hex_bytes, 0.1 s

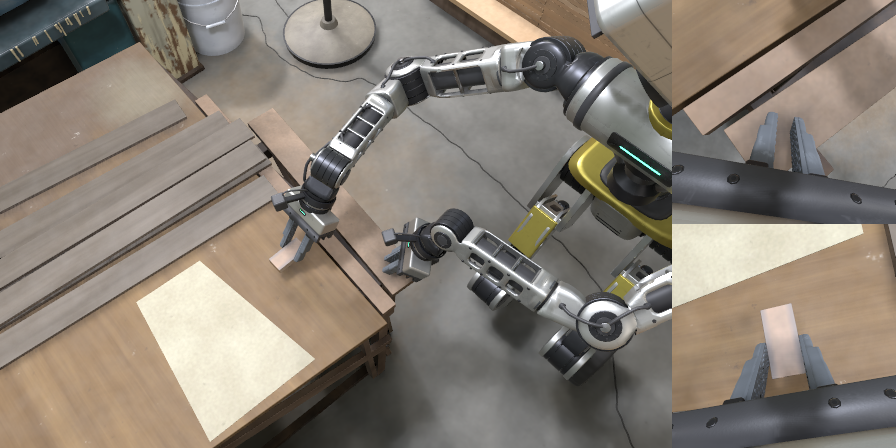R -147 1074 537, -42 83 -37, -66 0 75, 34. L 51 1118 518, -50 86 9, 18 0 98, 16. Camera 1133, -5 87 48, 100 5 0

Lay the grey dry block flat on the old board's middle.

74289275C7F6804827FFF800800800800800800DA7
